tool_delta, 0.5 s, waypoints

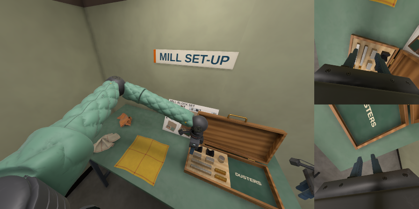R 645 588 185, 0 100 0, 61 0 79, 26. L 216 589 410, 0 100 0, 38 0 93, 51. Base. Head 22 32. Camera 1609, 0 53 84, 100 1 0

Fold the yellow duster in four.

R498501501 L498501500500500500500 B489533501
